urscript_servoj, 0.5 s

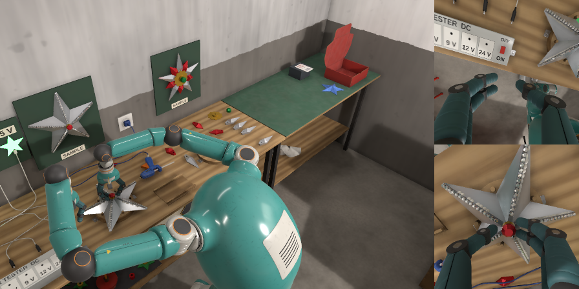R joints 137 17 -81 55 103 -92 12, 545 130 92, 0 0 -100, 57 82 0, 30, tips 0 -24 145, 12 24 146, -12 23 146. L joints 141 100 -82 103 -68 107 -54, 459 374 209, 0 0 -100, 0 -100 0, 30, tips 0 24 146, 12 -23 147, -12 -23 147. Torso joints 295. Base. Camera -394 791 1223, 41 -66 -62, -84 -54 2
servoj([2.3885, 0.2993, -1.4137, 0.9650, 1.7990, -1.6112, 0.2147]) # right
rq_move(194) # right
set_thumb([0.000, -0.024, 0.145]) # right
set_index([0.012, 0.024, 0.146]) # right
set_middle([-0.012, 0.023, 0.146]) # right
servoj([2.4606, 1.7511, -1.4380, 1.7988, -1.1849, 1.8700, -0.9425]) # left
rq_move(195) # left
set_thumb([0.000, 0.024, 0.146]) # left
set_index([0.012, -0.023, 0.147]) # left
set_middle([-0.012, -0.023, 0.147]) # left
set_torso([0.295])
set_base([0.000, 0.000, 0.0000])

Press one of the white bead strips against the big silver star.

servoj([2.3822, 0.2996, -1.4150, 0.9698, 1.7949, -1.6058, 0.2171]) # right
rq_move(203) # right
set_thumb([0.000, -0.020, 0.145]) # right
set_index([0.012, 0.020, 0.146]) # right
set_middle([-0.012, 0.019, 0.146]) # right
